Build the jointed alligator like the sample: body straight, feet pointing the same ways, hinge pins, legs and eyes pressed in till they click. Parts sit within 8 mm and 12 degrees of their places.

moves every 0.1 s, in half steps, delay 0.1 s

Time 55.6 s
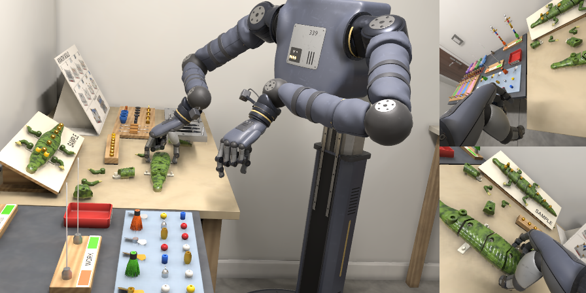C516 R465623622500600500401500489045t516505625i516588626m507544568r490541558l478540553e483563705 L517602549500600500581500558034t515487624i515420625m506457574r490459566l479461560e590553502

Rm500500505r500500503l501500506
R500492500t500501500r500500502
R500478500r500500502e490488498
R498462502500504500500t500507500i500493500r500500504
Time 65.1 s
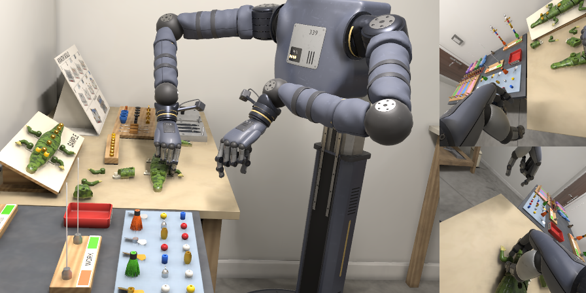C516 R475622599500600500520500402005t515534624i516561625m507545563r490543556l478542551e461529687 L517602549500600500581500558034t515487624i515420625m506457574r490459566l479461560e591553503

Rt500496500i500504500
Rt500495500i500504500m500500502r500499502l500499501
Rt500495500i499503500m500499507r501497503l501498505
Rm500498507r500498506l500499503
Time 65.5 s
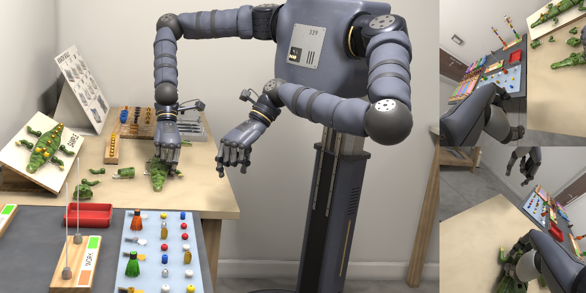C516 R475622599500600500520500402012t515529624i516566625m507544565r490542557l478541552e461529687 L517602549500600500581500558034t515487624i515420625m506457574r490459566l479461560e591553503

Ri500501500m499499507r500499504l501498506
Ri500501500m499500505
R500494500r500500502
R500480500m500500502r500500502l500500502
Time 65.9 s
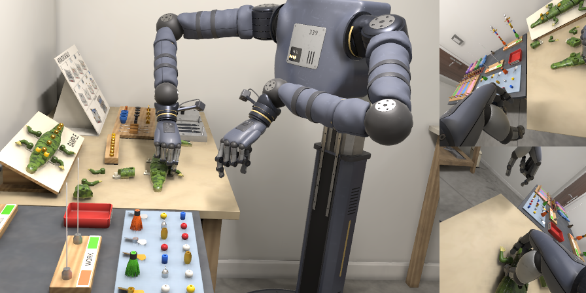C516 R475622599500600500520500402014t515527624i515568625m506543573r490540562l479539558e461529687 L517602549500600500581500558034t515487624i515420625m506457574r490459566l479461560e591553503

R495466495500506500500t500491500i500508500r500500502
R485456483500516500500t500486500i500513500m500500501r500500502
R464462464500532500500i500511500r500500502
R439480443500550500500r500500502
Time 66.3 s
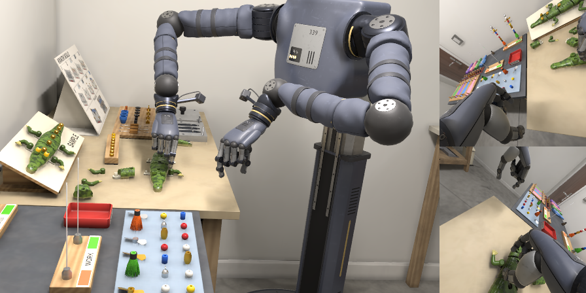C516 R471614595500600500508500400030t515516624i515579625m506543574r490540564l478539559e461528688 L517602549500600500581500558034t515487624i515420625m506457574r490459566l479461560e591553503

R423496426500564500500
R414500419500570500500e494540436
R411498416500574500500e495536422
R411496414500576502500e499536409
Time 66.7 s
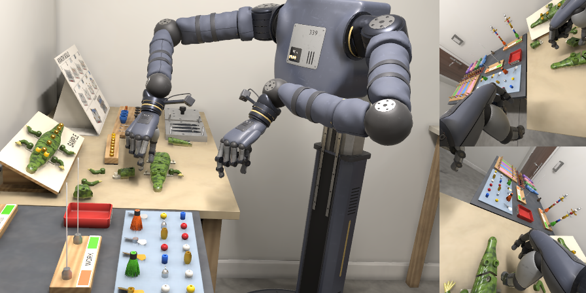C516 R456613580501600500466501406034t515513624i515580625m506543574r490540566l478539559e460534680 L517602549500600500581500558034t515487624i515420625m506457574r490459566l479461560e591553503

R413498415500576502500e505534397
R411498414500574502500e513528387
R416500419500572502500e520520378
R423500426500566502500
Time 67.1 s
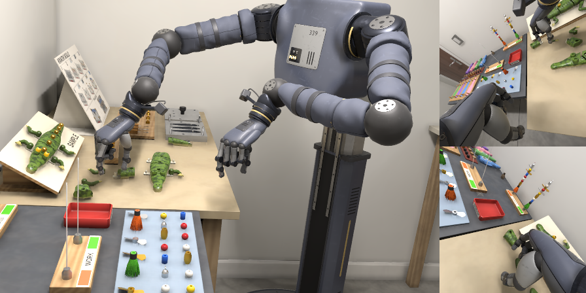C516 R435613560501600500417501444034t515513624i515580625m506543574r490540566l478539559e462541652 L517602549500600500581500558034t515487624i515420625m506457574r490459566l479461560e590553503

R439498441500552502500
R460500461502536502500
R479500480502520502500
hold
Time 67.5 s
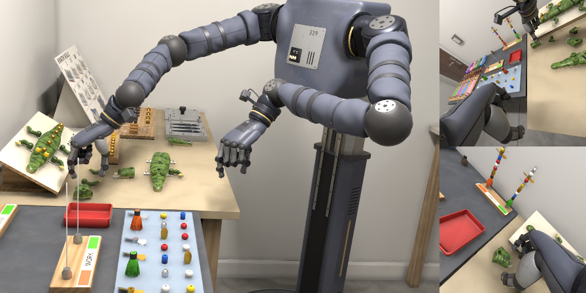C516 R425613551501600500405501469034t515513624i515580625m506543574r490540566l478539559e467543636 L517602549500600500581500558034t515487624i515420625m506457574r490459566l479461560e590553503

R498500500
hold
hold
hold
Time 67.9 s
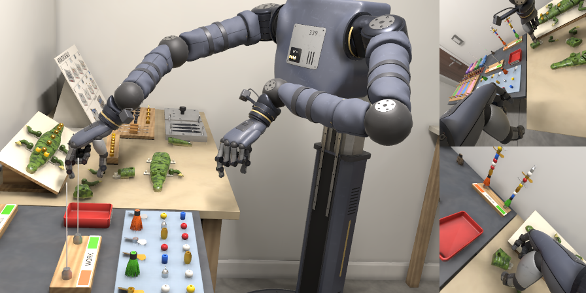C516 R425613551500600500405500470034t515513624i515580625m506543574r490540566l478539559e468543634 L517602549500600500581500558034t515487624i515420625m506457574r490459566l479461560e590553502

hold
hold
R500500500
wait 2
R497508493
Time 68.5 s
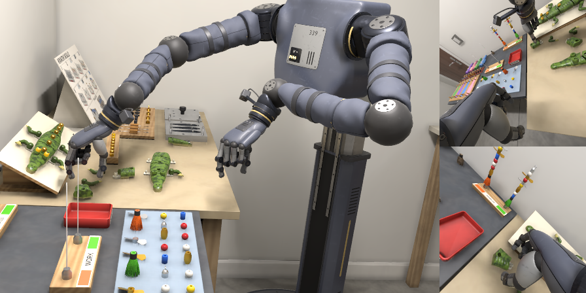C516 R425613551500600500405500470034t515513624i515580625m506543574r490540566l478539559e469543634 L517602549500600500581500558034t515487624i515420625m506457574r490459566l479461560e590553502

R492518488
R492534488500498500500
R493546491
R497544495
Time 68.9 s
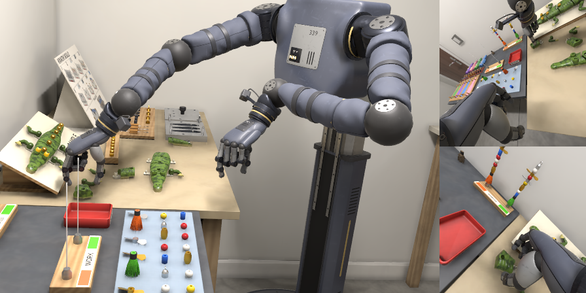C516 R423618549500600500405500469034t515513624i515580625m506543574r490540566l478539559e471545630 L517602549500600500581500558034t515487624i515420625m506457574r490459566l479461560e590553502

R500530498
R502516502
R500504502
hold
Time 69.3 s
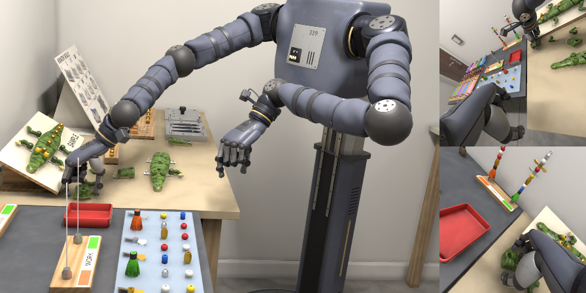C516 R423624548500600500405500469034t515513624i515580625m506543574r490540566l478539559e474548627 L517602549500600500581500558034t515487624i515420625m506457574r490459566l479461560e590553502

Rt500505500i500496500
Rt500506500i500495500
Ri500495500
Rt500504500i500495500
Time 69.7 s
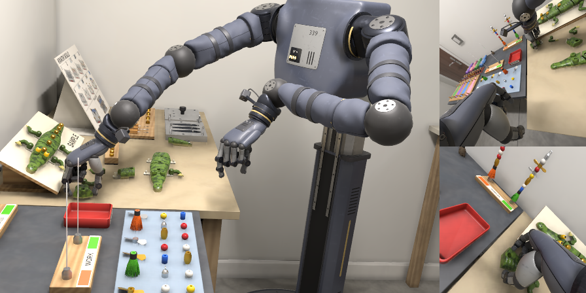C516 R423624548500600500405500469028t515517624i515576625m506543574r490540566l478539559e474548627 L517602549500600500581500558034t515487624i515420625m506457574r490459566l479461560e590553502

Rt500503500i500495500
Rt500499500i500499500
Rt500510499i501490498m500500499r500500499l501500499
Rt501521496i502480495m500500497r500500497l501500497
Rt502529493i503473492
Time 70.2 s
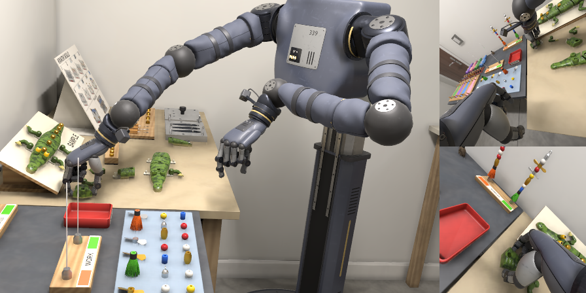C516 R423624548500600500405500469024t515519624i515573625m506543573r490540565l479539558e474548627 L517602549500600500581500558034t515487624i515420625m506457574r490459566l479461560e590553502

Rm500500497r500500497
Rt503529491i504472491m500500497r500500497l501501498
Rm500500497l501501498
Rm500500497r500500497l500501498
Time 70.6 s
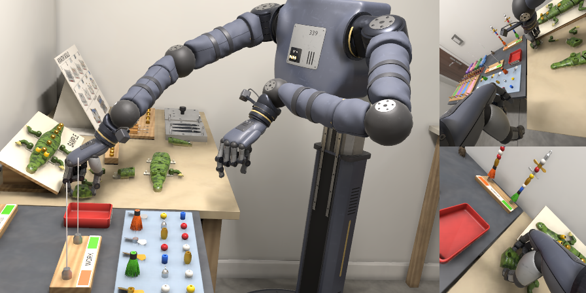C516 R423624548500600500405500469022t515521624i515572625m506543569r490540561l479540555e474548627 L517602549500600500581500558034t515487624i515420625m506457574r490459566l479461560e590553502

R500498500t502528492m500500497l500500498
R502484500m500500497r500501497l500500498
R503470505
R512464526m500501497r500501498l500501498e466476545
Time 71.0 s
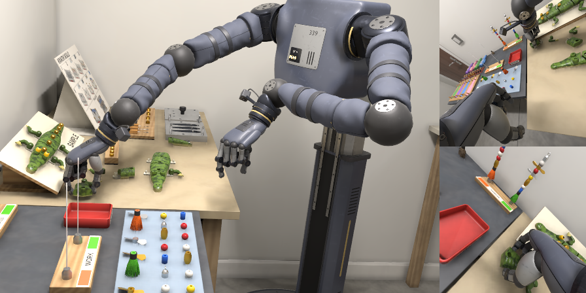C516 R423620548500600500405500469022t515521624i515572625m506543565r490541558l479540553e473547629 L517602549500600500581500558034t515487624i515420625m506457574r490459566l479461560e590553502

R524466553500502500500
R535478581500504500500r499501499
R542490600500506500500
R547496609500506498500e473494611
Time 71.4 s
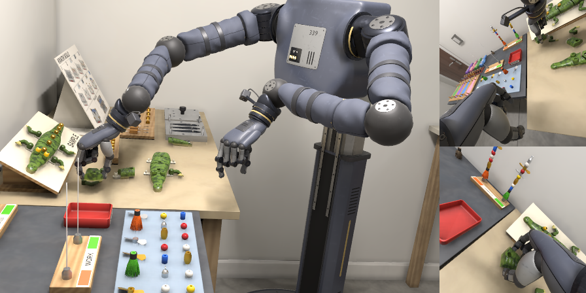C516 R429616561499600500404499471023t515521624i515572625m506544563r490542557l478541551e466544642 L517602549500600500581500558034t515487624i515420625m506457574r490459566l479461560e591553502

R549496608500504498500m500501499r500501499l500501499e482492607
R549496606500504498500e489490602
R549498608500504498500e498492599
R549498608500504498500e504490598
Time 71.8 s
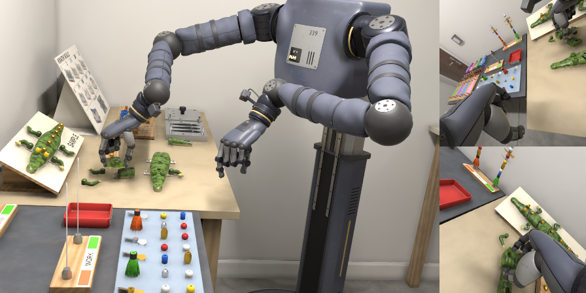C516 R440614587499600499403499475023t515521624i515572625m506545562r490543556l478542551e461542671 L517602549500600500581500558034t515487624i515420625m506457574r490459566l479461560e591553502

R547498609502506498500e510490597
R547496607502506498500e515486594
R549496608500504498500e521482593
R549496608500504500500e527478594
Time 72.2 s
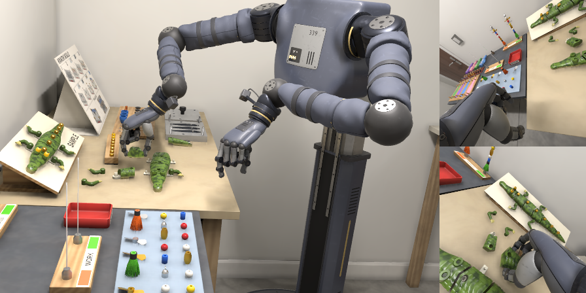C516 R450613610500600499402500478023t515521624i515572625m506545562r490543556l478542550e465539692 L517602549500600500581500558034t515487624i515420625m506457574r490459566l479461560e591553502

R547498605500504500500
R546496601500504498500
R541496592502504498500
R531498568502504500500
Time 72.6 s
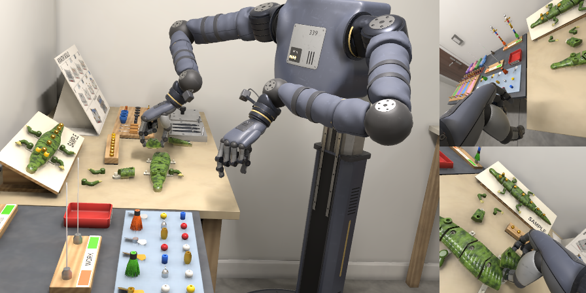C516 R460612632500600499402500481023t515521624i515572625m506545562r490543556l478542550e473534711 L517602549500600500581500558034t515487624i515420625m506457574r490459566l479461560e591553502

R519500542
R509500520500502498500
hold
hold
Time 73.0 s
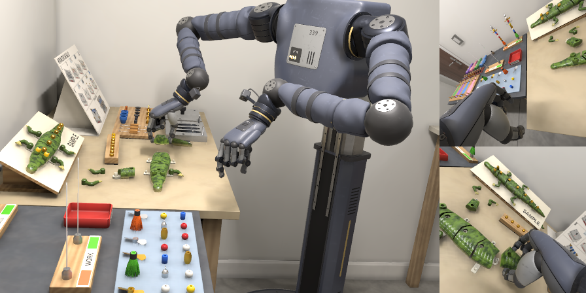C516 R463612638500600500401500483023t515521624i515572625m506545562r490543556l478542550e475532716 L517602549500600500581500558034t515487624i515420625m506457574r490459566l479461560e591553502

hold
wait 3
R498498502
hold
R500500500
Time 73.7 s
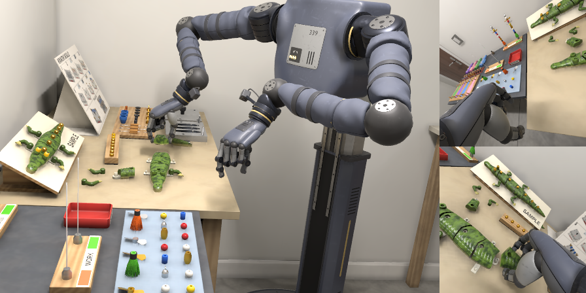C516 R462612638500600500401500483023t515521624i515572625m506545562r490543556l478542550e476532716 L517602549500600500581500558034t515487624i515420625m506457574r490459566l479461560e591553502

hold
R502502500
R505512497
R507524493
R505532495
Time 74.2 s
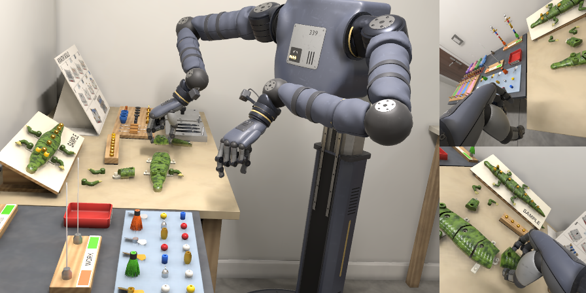C516 R463614637500600500401500483023t515521624i515572625m506545562r490543556l478542550e475534714 L517602549500600500581500558034t515487624i515420625m506457574r490459566l479461560e591553502

R502532498
R502528500
R502524500
R500520500
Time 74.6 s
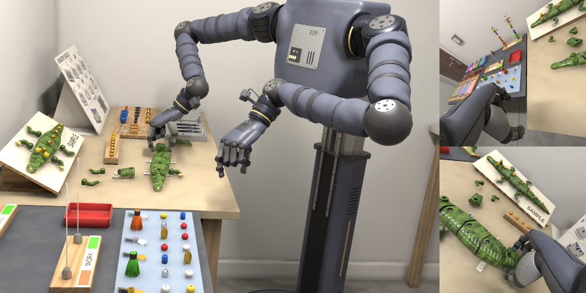C516 R464620637500600500401500483023t515521624i515572625m506545562r490543556l478542550e474536713 L517602549500600500581500558034t515487624i515420625m506457574r490459566l479461560e591553502

R500518500
hold
hold
hold
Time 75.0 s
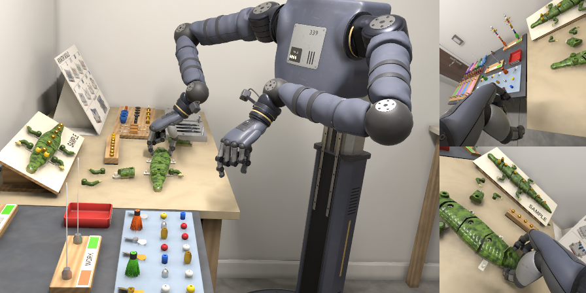C516 R464623637500600499401500483023t514521624i515572625m506545562r490543556l478542550e474538712 L517602549500600500581500558034t515487624i515420625m506457574r490459566l479461560e591553503

R500496502e496492497
R502488502
R502490500
R502496498
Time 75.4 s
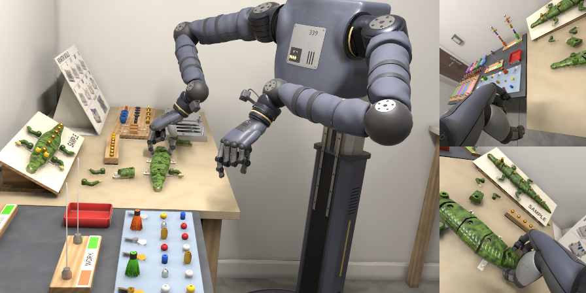C516 R464622637500600500401500483023t515521624i515572625m506545562r490543556l478542550e474536712 L517602549500600500581500558034t515487624i515420625m506457574r490459566l479461560e591553503

R500500500t504529491
R500502502
R498502502
hold
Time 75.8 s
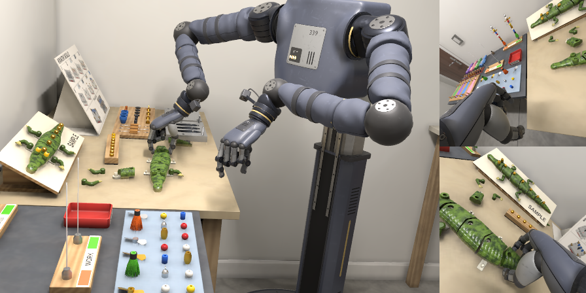C516 R464621637500600500401500483023t515521624i515572625m506545562r490543556l478542550e474536712 L517602549500600500581500558034t515487624i515420625m506457574r490459566l479461560e591553502

R498500498
hold
R500502498
R502502500
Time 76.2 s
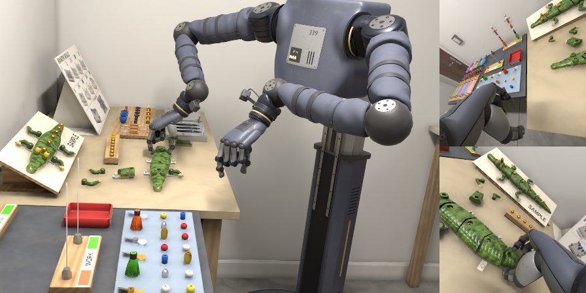C516 R463622637500600500401500483023t516521624i515572625m506545562r490543556l478542550e474536712 L517602549500600500581500558034t515487624i515420625m506457574r490459566l479461560e591553502

R502508500
R502512502
hold
hold
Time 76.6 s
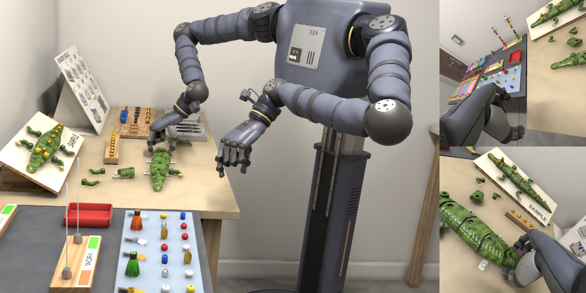C516 R464623637500600499401500483023t516521624i515572625m506545562r490543556l478542550e474537712 L517602549500600500581500558034t515487624i515420625m506457574r490459566l479461560e591553502

R500508500
hold
R500506500
R500496500
R500488500t502528492
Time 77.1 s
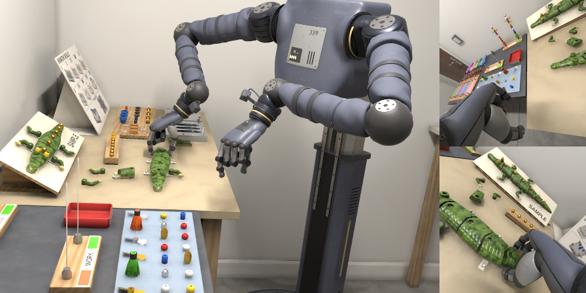C516 R464622637500600500401500483023t516521624i515572625m506545562r490543556l478542550e474537712 L517602549500600500581500558034t515487624i515420625m506457574r490459566l479461560e591553503

R500490502
R502496502
R502500502
R498502500
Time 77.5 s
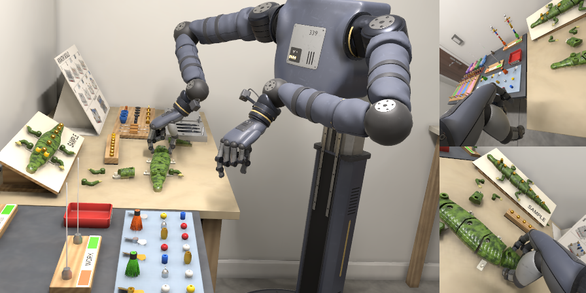C516 R464621637500600500401500483023t516521624i515572625m506545562r490543556l478542550e474536712 L517602549500600500581500558034t515487624i515420625m506457574r490459566l479461560e591553502

R498502498
R501502496
R502502498
hold
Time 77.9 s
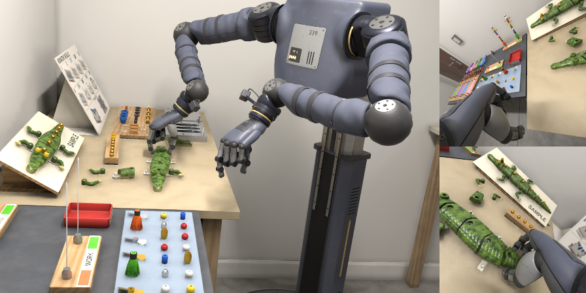C516 R464622637500600500401500483023t516521624i515572625m506545562r490543556l478542550e474537712 L517602549500600500581500558034t515487624i515420625m506457574r490459566l479461560e591553502

hold
R500502502
R500508502
R500512500
hold
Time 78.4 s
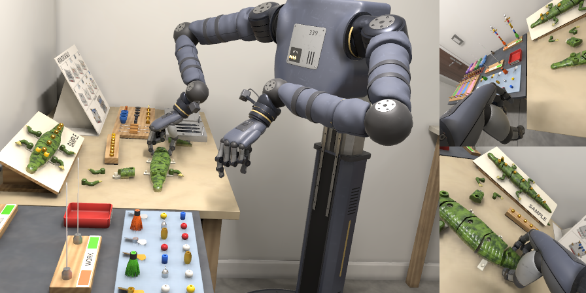C516 R464623637500600500401500483023t516521624i515572625m506545562r490543556l478542550e474537711 L517602549500600500581500558034t515487624i515420625m506457574r490459566l479461560e591553502

R500502500
Rt501529491
hold
Rt501522494i503479494
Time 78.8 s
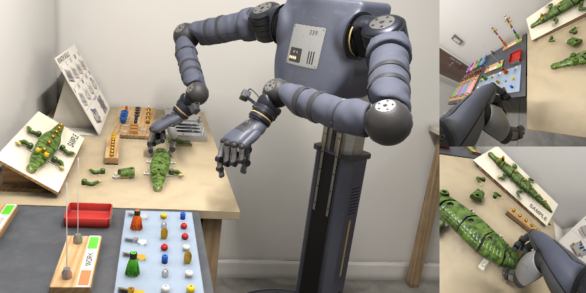C516 R464624637500600500401500483023t515521624i515572625m506545562r490543556l478542550e474538711 L517602549500600500581500558034t515487624i515420625m506457574r490459566l479461560e591553502

Rt501507499i501493499
Rt501499500i500501500
Rt501498500i500502500
Rt501497500i500503500
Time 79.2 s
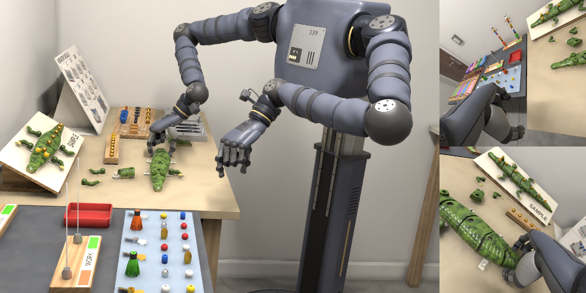C516 R464624637500600500401500483026t515519624i515575625m506545562r490543556l478542550e474537711 L517602549500600500581500558034t515487624i515420625m506457574r490459566l479461560e591553502

Rt501496500i500503500
Rt500492500i500507500m500499505r500500503l500498503
Rt500494500i500505500m500498507r500499504
Rt500497500m500499508r500498507l501498506
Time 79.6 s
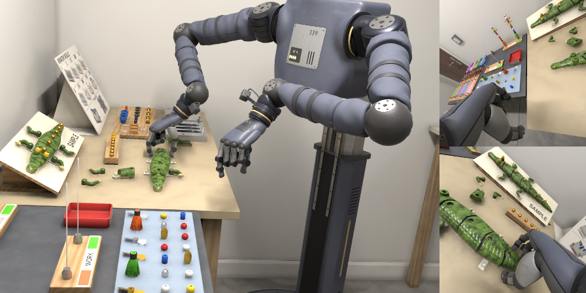C516 R464624637500600500401500483035t515512624i515581625m506544566r490542558l478541553e474537711 L517602549500600500581500558034t515487624i515420625m506457574r490459566l479461560e591553502

Rm500499507r500499504l501499503
R500498500t500501500m500500505r500500504
R500484500r500500502l500500502
R500468498500498500500t500504500i500496500r500499504l500499504
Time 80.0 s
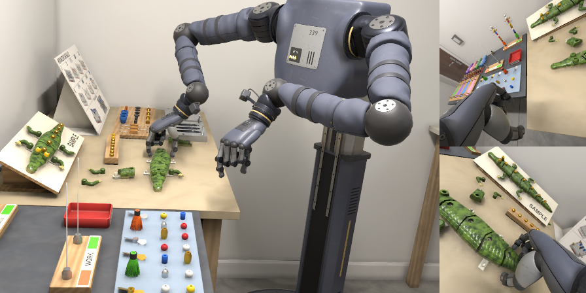C516 R464622637500600500401500483035t515512624i515581625m506543573r490541563l479540556e474537712 L517602549500600500581500558034t515487624i515420625m506457574r490459566l479461560e591553502

R498458489500490500500t500507500i500493500r500499502l500500503
R491456478500476500500t500503500i500497500r500500502
R484470463500456500500t500508499i501492499r500500499
R476488447500440500500t500499500i500501500r500500501
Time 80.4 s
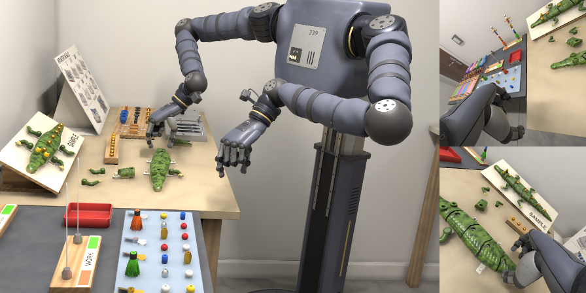C516 R462614632500600500406500465027t516518624i515575625m506543574r490540566l478539559e474533714 L517602549500600500581500558034t515487624i515420625m506457574r490459566l479461560e591553502

R472496437500428500500t499499500e488482490
R471498432500422500500r500500501e481482479
R471498432500420500500e475480467
R472498435498422500500
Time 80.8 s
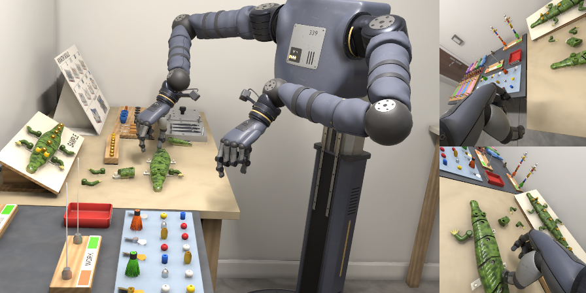C516 R456614618500600501439501421028t515517624i515577625m506543574r490540566l478539559e471529710 L517602549500600500581500558034t515487624i515420625m506457574r490459566l479461560e591553502

R475496443498436500500
R481496456498450500500
R484498463500458500500e470462446
R485498467500460500500e473466443
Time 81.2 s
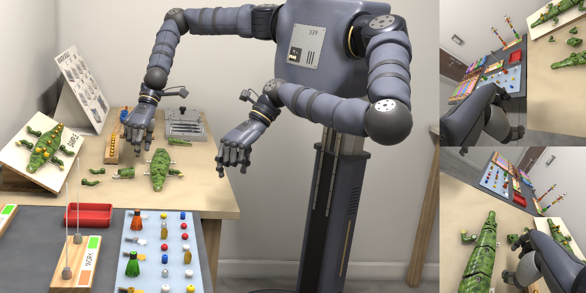C516 R451613608500600500476500403029t515517624i515577625m506543574r490540566l478539559e464523698 L517602549500600500581500558034t515487624i515420625m506457574r490459566l479461560e590553503

R483498467500460500500e483486459
R485498467500462500500e491518470
R487500467500462500500e496540477
R487498467498460500500e498548475
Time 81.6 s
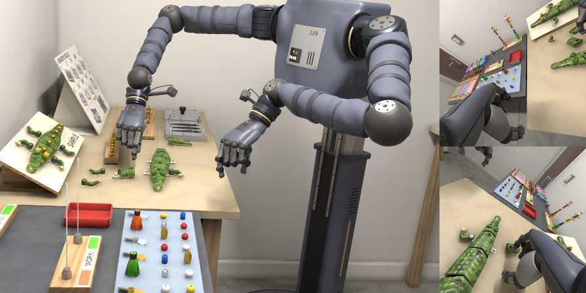C516 R448613600500600501504501400029t515517624i515577625m506543574r490540566l478539559e461525691 L517602549500600500581500558034t515487624i515420625m506457574r490459566l479461560e590553502

R485500459498450500500e497554459
R480498450500440500500
R483498455500450500500
R489496470498466500500
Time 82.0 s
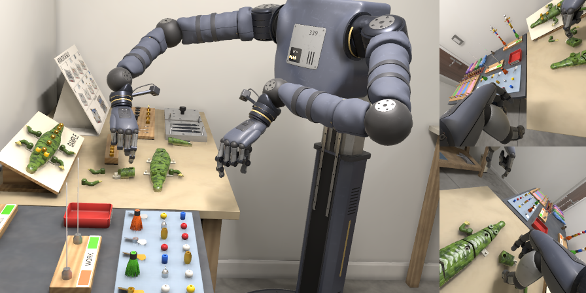C516 R444613592501600500537500407029t515517624i515577625m506543574r490540566l478539559e460533682 L517602549500600500581500558034t515487624i515420625m506457574r490459566l479461560e590553502

R496498487
R498498498500496502500
R500500502
hold
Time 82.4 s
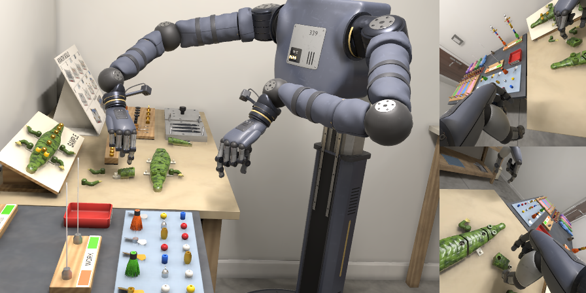C516 R443612589500600500547500412029t515517624i515577625m506543574r490540566l478539559e460536675 L517602549500600500581500558034t515487624i515420625m506457574r490459566l479461560e590553502

R500500500500500500500
hold
R502504500
R504514499500502500500
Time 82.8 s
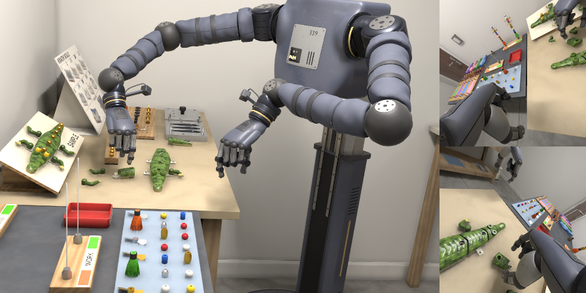C516 R443613589500600500547500412029t515517624i515577625m506543574r490540566l478539559e460536675 L517602549500600500581500558034t515487624i515420625m506457574r490459566l479461560e590553502

R505528495500504500500
R505542495
R502546498
R502536500
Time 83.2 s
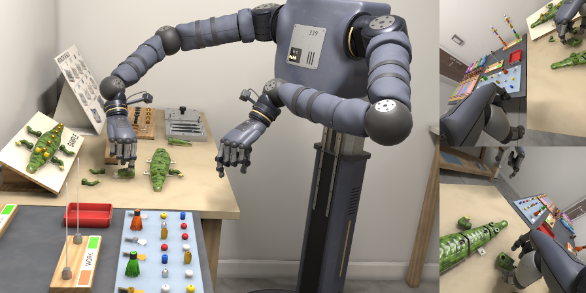C516 R444621589500600500545500411029t515517624i515577625m506543574r490540566l478539559e461540673 L517602549500600500581500558034t515487624i515420625m506457574r490459566l479461560e590553502

R500522500
R500510500
R500502500
hold
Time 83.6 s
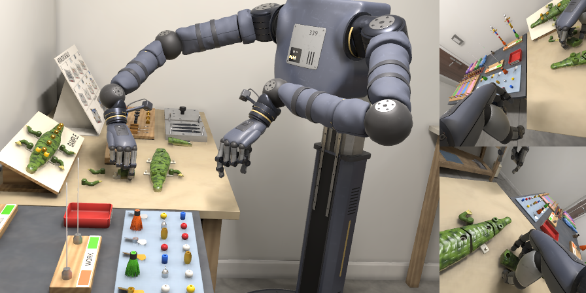C516 R444624589500600500545500411029t515517624i515577625m506543574r490540566l478539559e462542672 L517602549500600500581500558034t515487624i515420625m506457574r490459566l479461560e590553502

Rt500506500i499495500
hold
Ri500495500
Rt500504500i500495500
Rt500503500i500495500
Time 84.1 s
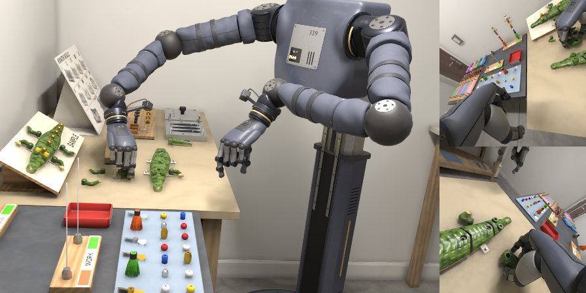C516 R444624589500600500545500411020t515523624i515571625m506543574r490540566l478539559e462542673 L517602549500600500581500558034t515487624i515420625m506457574r490459566l479461560e590553502

Rt500503500i500495500
Rt500504500i500495500
Rt500501500i500499500
Rt501504499i501495499r500500499
Rt501509498i502489497m500500497r500500497l501500498
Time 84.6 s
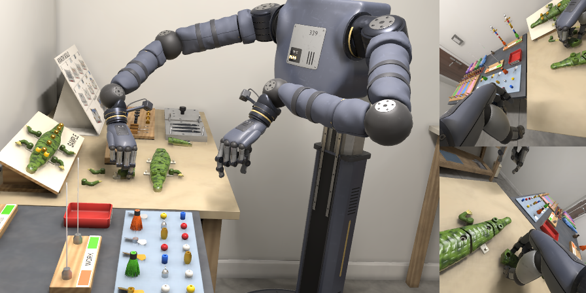C516 R444624589500600500545500411016t515525624i515568626m506543574r490540566l478539559e462542673 L517602549500600500581500558034t515487624i515420625m506457574r490459566l479461560e590553502

Rt501514497i502485496
Rm500500497r500500497l501500497
Rt501515496m500500497r500500497
Rm500500497r500500497l501500498
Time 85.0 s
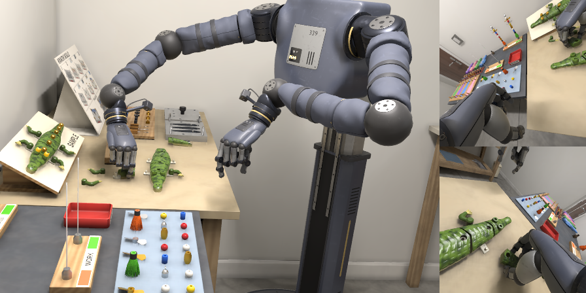C516 R444624589500600500545500411015t515525624i515566625m506544570r490540563l479540556e462542673 L517602549500600500581500558034t515487624i515420625m506457574r490459566l479461560e590553502

Rm500500497r500500497l500500498
Ri502486496m500500497r500500497l500500498
hold
R500494500m500500497r500501497l500501498
R500480500e495484503
